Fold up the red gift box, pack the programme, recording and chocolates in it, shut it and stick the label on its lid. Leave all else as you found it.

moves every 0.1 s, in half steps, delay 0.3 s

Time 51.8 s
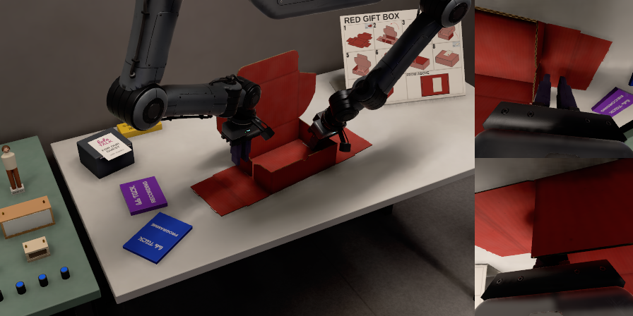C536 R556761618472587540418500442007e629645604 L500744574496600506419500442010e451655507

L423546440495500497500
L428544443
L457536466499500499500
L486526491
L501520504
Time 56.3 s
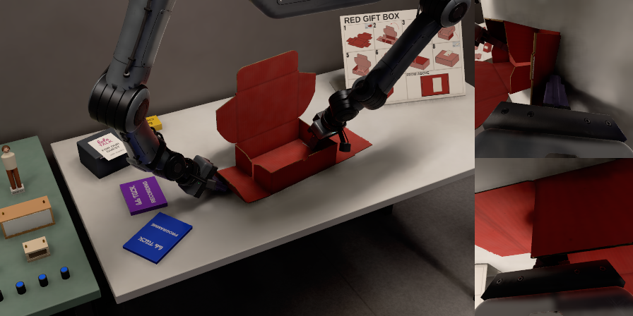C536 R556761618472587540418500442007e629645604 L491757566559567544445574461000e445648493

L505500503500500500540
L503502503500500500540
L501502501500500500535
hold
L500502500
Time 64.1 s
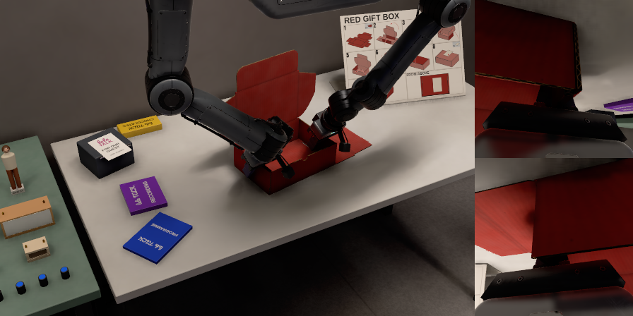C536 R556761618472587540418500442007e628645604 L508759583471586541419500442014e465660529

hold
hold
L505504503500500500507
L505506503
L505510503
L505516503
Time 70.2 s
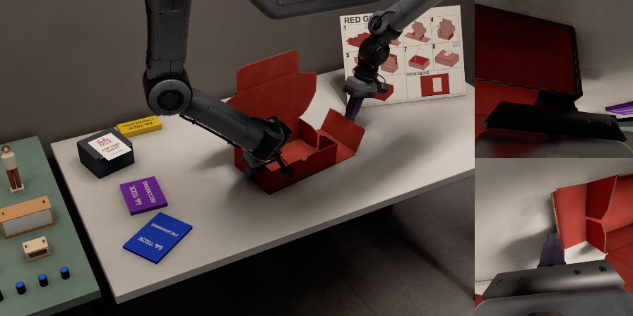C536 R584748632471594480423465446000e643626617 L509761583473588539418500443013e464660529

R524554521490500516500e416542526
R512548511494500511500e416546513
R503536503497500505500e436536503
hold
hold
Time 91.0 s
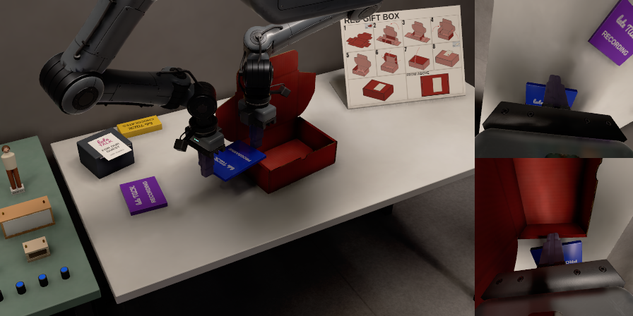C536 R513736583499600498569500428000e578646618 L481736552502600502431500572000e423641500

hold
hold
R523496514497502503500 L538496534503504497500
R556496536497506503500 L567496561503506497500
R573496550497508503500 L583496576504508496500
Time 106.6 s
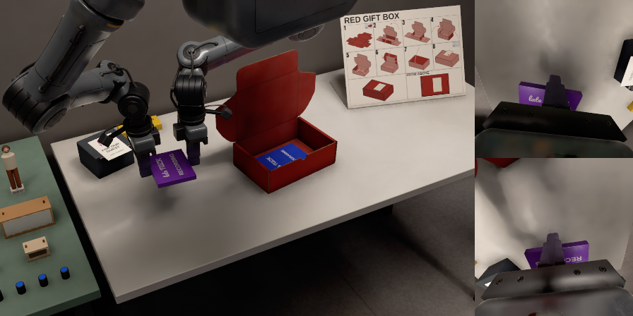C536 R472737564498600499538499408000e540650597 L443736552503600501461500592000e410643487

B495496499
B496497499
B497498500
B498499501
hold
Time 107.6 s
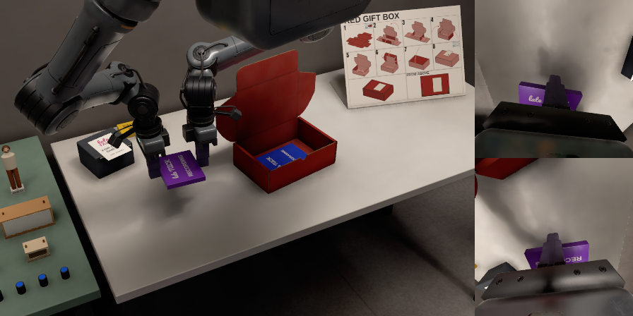C536 R478737562498600499538499408000e546650595 L448736551503600501461500592000e416643485

B494495500
B493495500
B492494500
B492494500
B493494500
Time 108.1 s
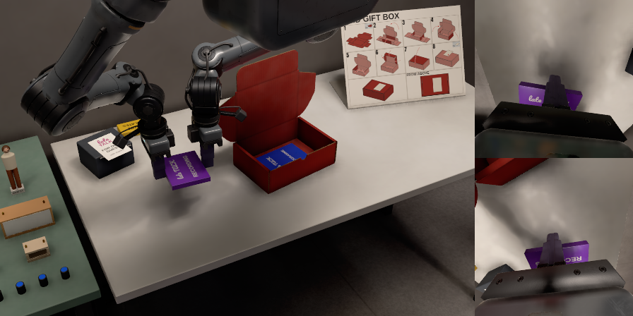C536 R481737562498600499538499408000e549650595 L452736550503600501461500592000e419643484

B493494500
B492494500
B493495500
B494495500
B495496500
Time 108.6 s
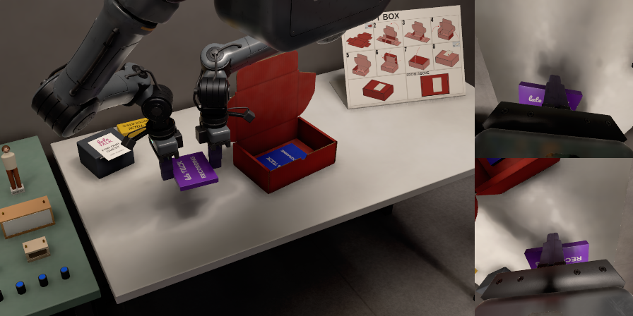C536 R486737561498600499538499408000e555650593 L457736549503600501461500592000e424643483

B495497500
B496498500
B498498500
hold
B499499500
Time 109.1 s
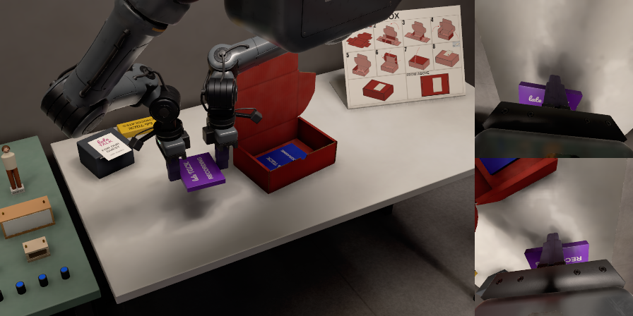C536 R491737559498600499538499408000e559650592 L461736548503600501461500592000e428643482

B498499500
B496497500
B495496499
B494495499
B493494500
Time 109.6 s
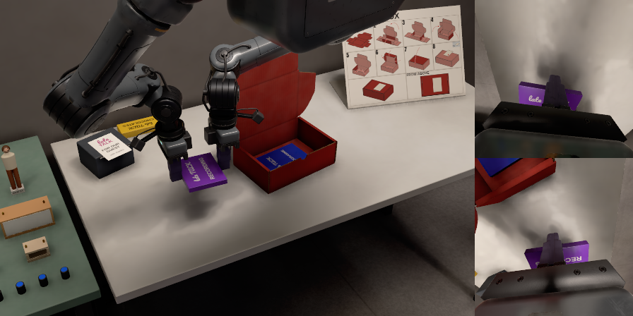C536 R492737559498600499538499408000e560650592 L462736547503600501461500592000e429643482

B492494500
B492494500
B493495500
B494496500
B496497500
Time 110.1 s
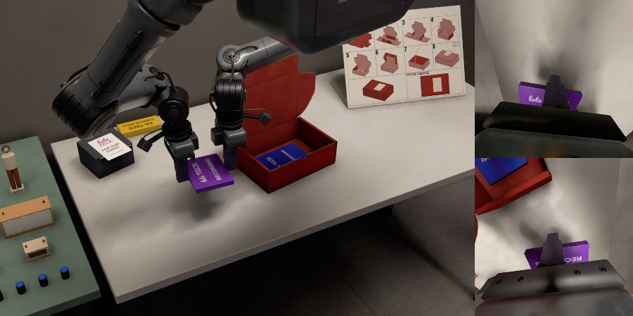C536 R496737558498600499538499408000e565650591 L467736546503600501462500592000e434643481

B497497500
hold
hold
B500499499
B500497498
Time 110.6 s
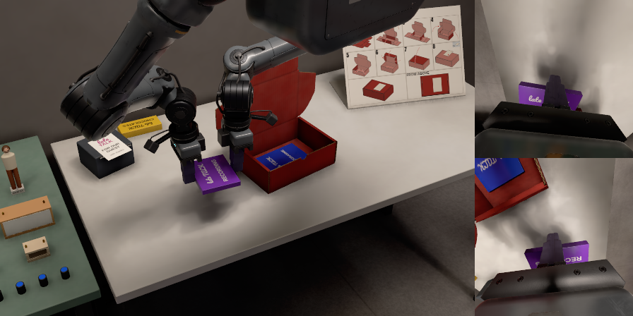C536 R500737557498600499538499408000e568650590 L470736545503600501462500592000e437643480

B501495498
B501494497
B501493497
B501492496
B501491495
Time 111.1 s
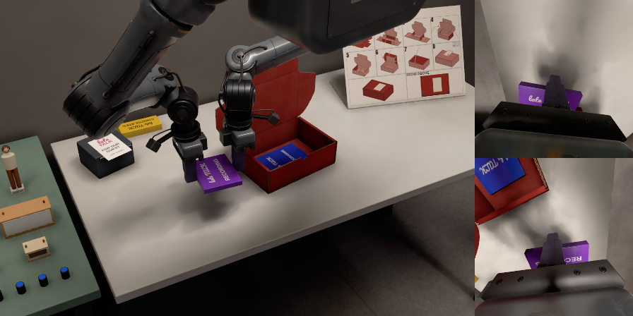C536 R501737558498600499538499407000e570650591 L471736546503600501462500593000e438643481

B500490495
B500490495
B501490495
B501490495
B501491495
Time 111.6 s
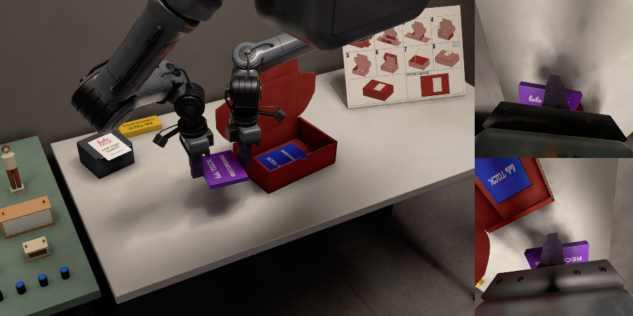C536 R505737562498600499536500407000e574650594 L475736551503600501464500593000e441643486

B501491496
B501492496
B501493496
B501494497
B501495498
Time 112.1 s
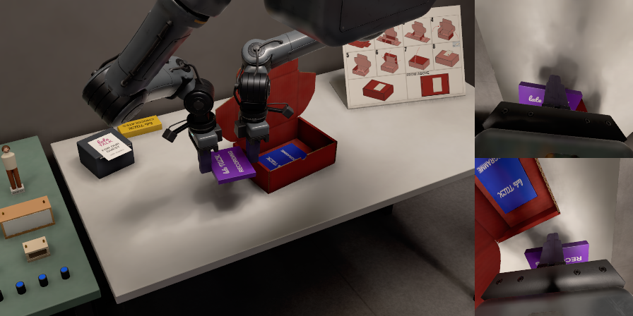C536 R510737567498600499535499406000e580650597 L480736556503600501465500594000e445643492

B500496498
hold
hold
B500499499
B501497499
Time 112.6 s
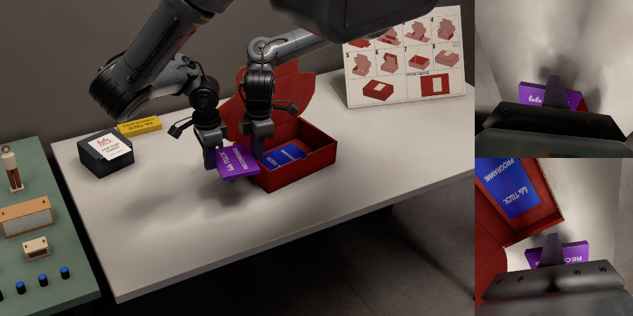C536 R513737569498600499533500406000e583650599 L483736559503600501466500594000e447643495

B501496498
B500495497
B500494497
B501493497
B501492496
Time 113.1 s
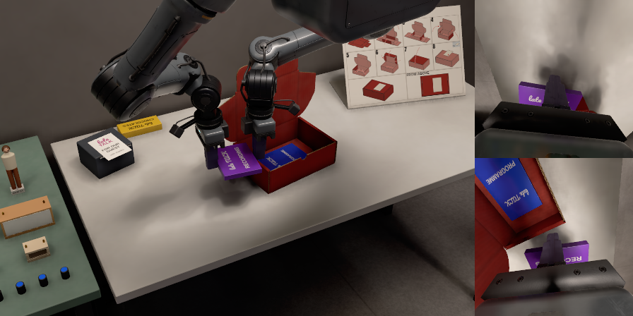C536 R514737570498600499533499406000e584650599 L484736560503600501467500594000e448643497

B501491495
B501490495
B501490495
B501490495
B501490495
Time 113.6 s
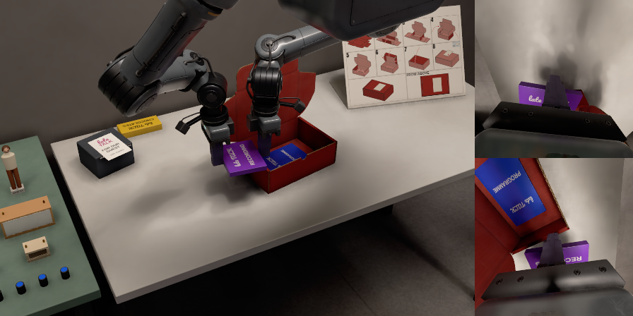C536 R518737573498600499532499405000e589650601 L488736564503600501468500595000e451643501

L511498504 B501490495
B501491495
B501492496
B501493496
B500493497
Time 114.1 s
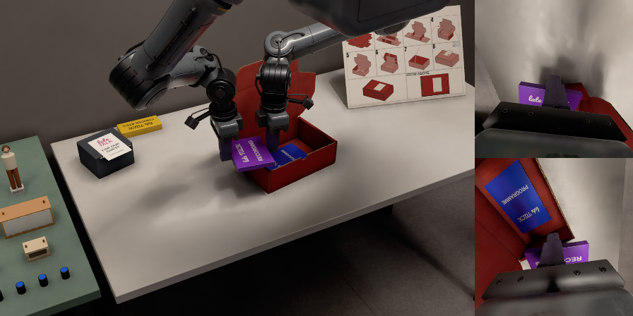C536 R524737578498600499530499405000e595650605 L493736569503600501470500595000e455643507

B500494497
B500496498
B501498499
B501499499
B500499499
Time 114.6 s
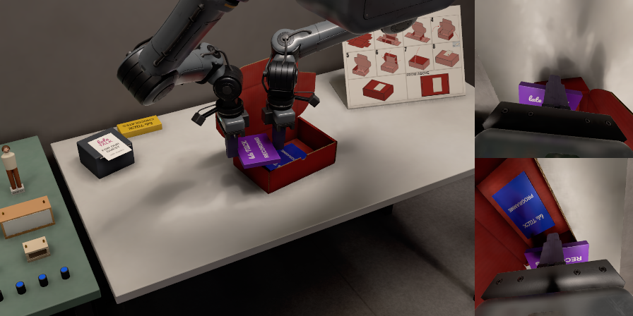C536 R528737581498600499528499404000e599650607 L497736572503600501471500596000e458643511

B500498499
B500496499
B500495498
B501494497
B501492496
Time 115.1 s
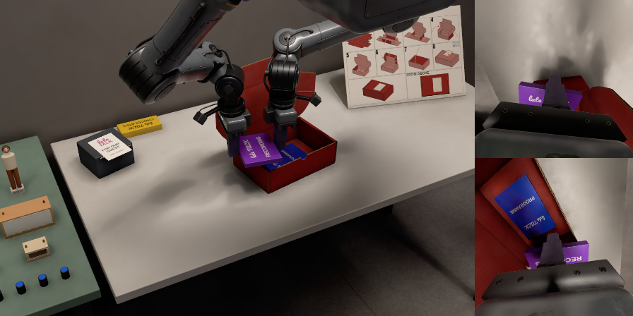C536 R529737582498600499528499404000e600650607 L498736573503600500472500596000e458643512

B501491495
B501491495
B501490495
B501490495
B501491495
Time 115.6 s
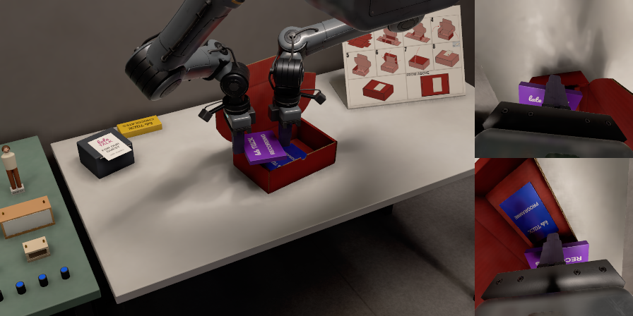C536 R533737585498600499527499404000e604650609 L502736577503600501473500596000e461643516

B501491496
B501492496
B500493496
B500494497
B500496498
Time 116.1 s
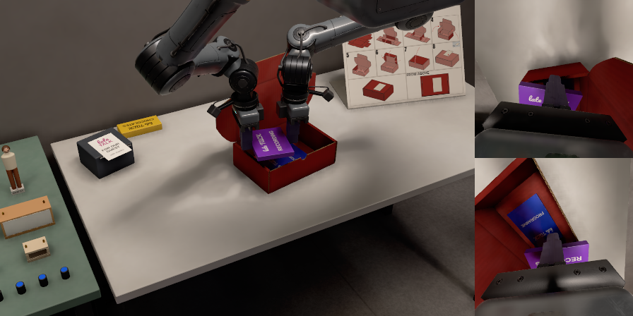C536 R538737589498600499525499403000e610650612 L507736581503600500475500597000e465643521

B501498499
hold
hold
hold
hold
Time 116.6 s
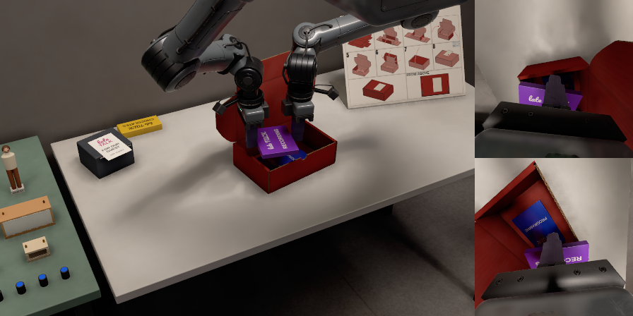C536 R541737591498600499524499403000e613650613 L510736583503600500476500597000e467643524

hold
R499494520498486504500 L526498512502488496500
R509494540498472504500 L540498518502474496500
R514496552500468503500 L549498526502468496500
R510496547498468504500 L547498523502468496500
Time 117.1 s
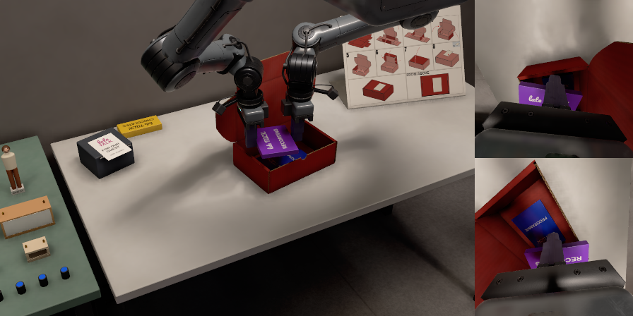C536 R541737591498600499524499403000e613650613 L510736583503600500476500597000e467643524

R507496542498472504500 L543496521502470496500
R506496534498474504500 L541496522502474496500
R500496521498482504500 L532498518502482496500
R495496510498490504500 L522498513502490496500
hold
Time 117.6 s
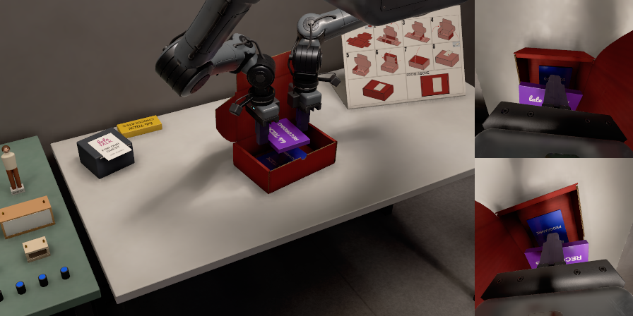C536 R546736604499600498549499413000e617645622 L518736588503600501450500587000e475647526

R490494495498498504500 L511496506
hold
R489496494
R488504495 L509502508
R483536499 L503536513
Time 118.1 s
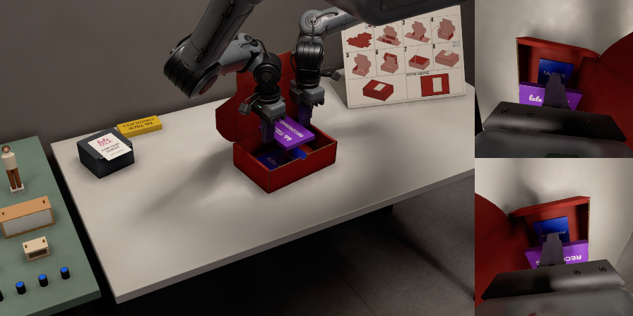C536 R548736608499600498557499418000e618643624 L521736590503600501443500582000e478649528

R481572503 L502572517503498497500
R486584499 L505582514
R489576496 L508576509
R489556494 L509558508
R491538492 L508538506
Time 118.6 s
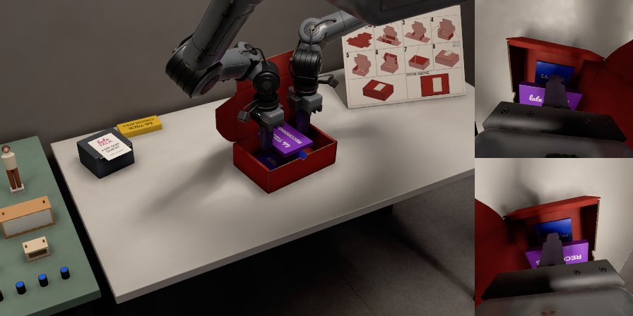C536 R546745609499600498557499418000e616644622 L520745591502600501442500582000e479650529

R489522494 L509522508
R490512495 L509512508
R496506496 L504504504
R501500499 L499500499
R504498502 L496498496
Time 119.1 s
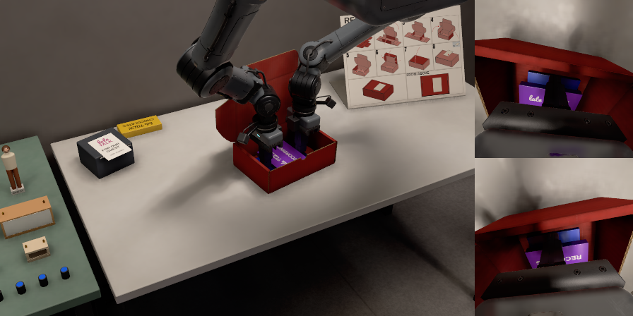C536 R546760610499600498557499418000e610647617 L520760591503600501442500581000e484651532

R507494505 L492494494
R507472505 L493472495
R503448503 L496448498
R501438501e522484528 L499438501
R500434503 L500434500
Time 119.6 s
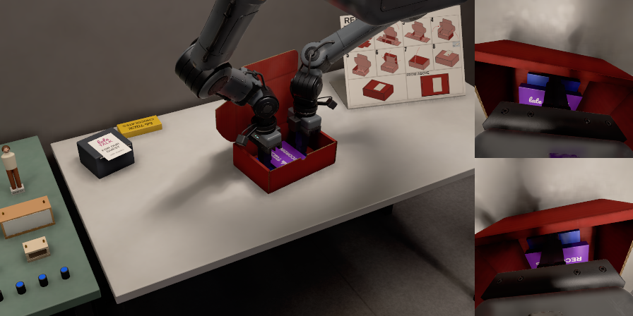C536 R547760610497600497558499418000e612647618 L519760591504600503442500581000e483651531

R501424501 L500424500e479488494
R507422496 L499422493
R548450487 L493450453
R592482475 L492484403
R614500463 L495498379
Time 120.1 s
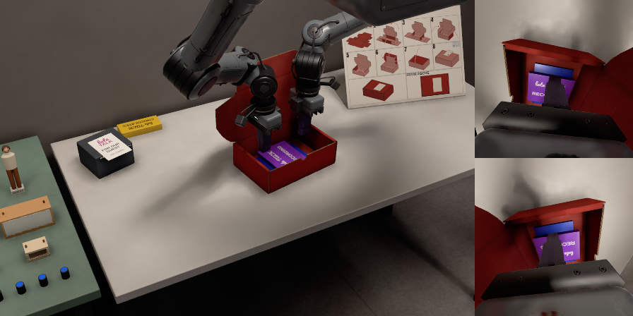C536 R548742610497600498558500418000e618643624 L519742590504600503442500581000e477649527

R614500466 L492498382
R611498471 L489498387
R604498472 L493498392
R564498481 L496498432
R520500496
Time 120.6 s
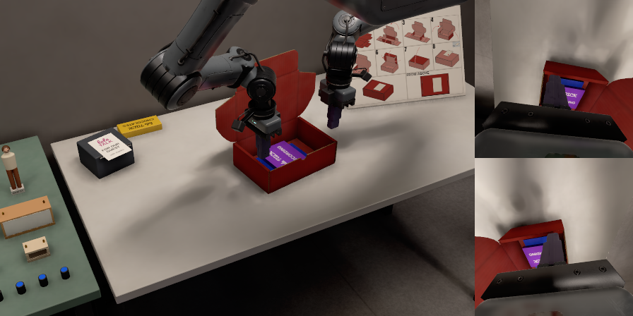C536 R570735604497600498558500418000e641640626 L517735567504600503442500581000e468644507

R498500504
hold
hold
hold
hold
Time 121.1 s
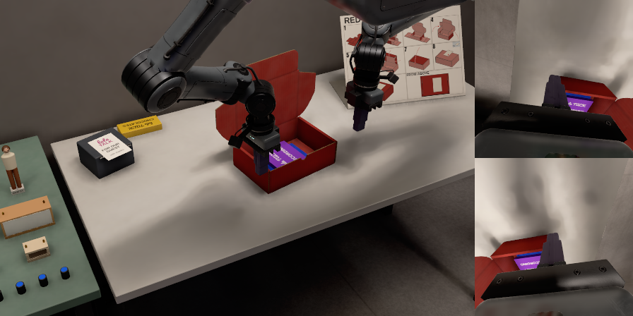C536 R585735601497600498558500418000e655636626 L516735552504600503442500581000e463638496

R497502500
hold
hold
hold
R500498500
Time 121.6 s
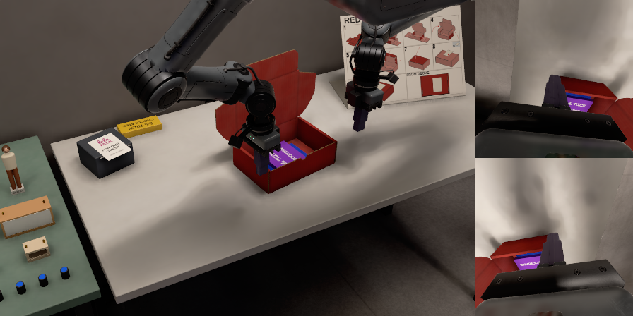C536 R585735600497600497558500418000e654636625 L516735552504600503442500581000e463638496

R500490500e498488504 L500492500e497490503
R500476500e498474504 L500476500e497476503
R499462501e500462503 L500460500e500464500
R500452500e501458501 L500450500e499458499
R500450500e501458501 L500450500e499458499
R500456500e500460500 L500458500e500460500
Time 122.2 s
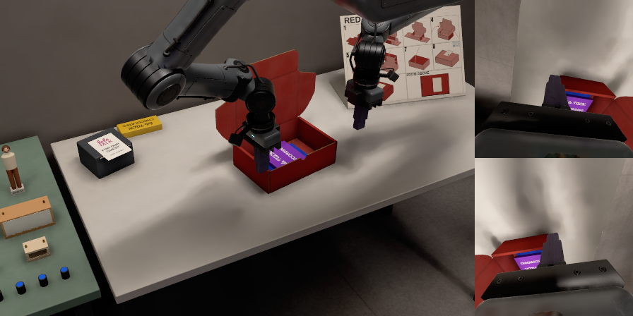C536 R585732600497600497558500418000e654634626 L516732552504600503442500581000e462635496

R500462500e500460500 L499464499e500460500
R500462500e500460500 L500462500e500460500
R500464500e500460500 L500464500e501460501
R500474500e499464499 L500474500e503464503
Le501480501
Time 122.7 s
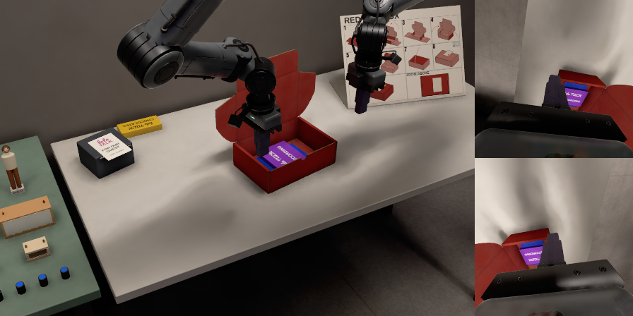C536 R585719600497600497558500418000e654622626 L516719552504600503442500581000e462624496

hold
hold
hold
hold
B500501501
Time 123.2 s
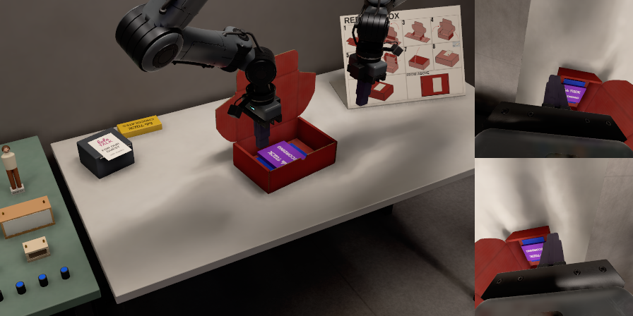C536 R585714600497600497558499418000e654615626 L516714552504600503442500581000e462617496

B502507506
B505517514
B507528524
B509539533
B511547541
B513554547
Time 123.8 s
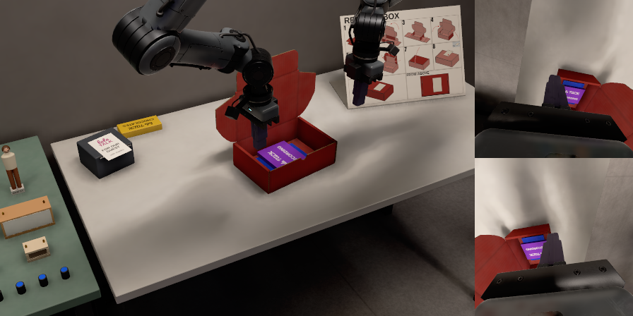C536 R580714600497600497559500419000e649615627 L513714550504600503440500580000e460617493

B514558550
B514561552
B514562553
B513560552
B512556549
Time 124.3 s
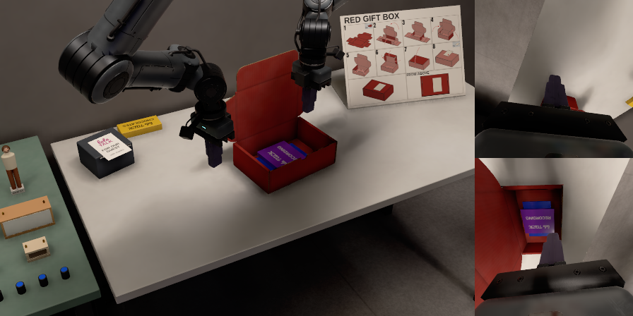C536 R543714590498600497571500430000e606615628 L484714530503600503428500570000e442617466

B511550543
B510542537
B509533529
B506523520
B503512510
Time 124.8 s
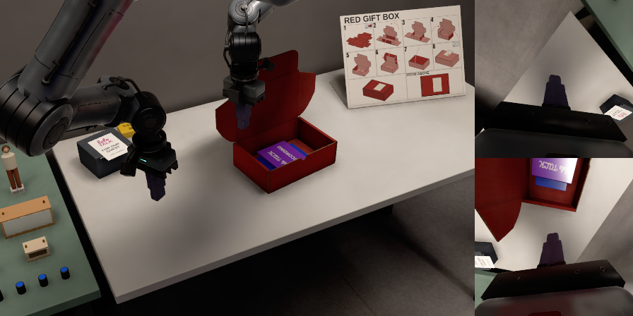C536 R501714571498600497584500445000e556615621 L455714500502600504416500554000e426617429

B503503501
B510501491
B521502481
B532504472
B542506464
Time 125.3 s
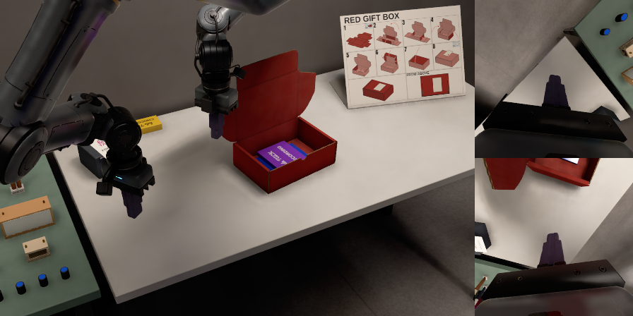C536 R488714563499600496587499451000e539615616 L446714489502600504413500549000e422617417

B550507457
B556508452
B561508447
B563507445
B564507445
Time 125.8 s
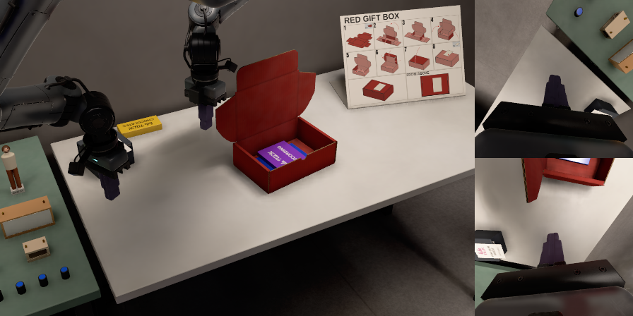C536 R479714575498600497581500441000e536615621 L429714507503600504419500559000e396617437

B562507446
B559507448
B554506453
B547506459
B538505466
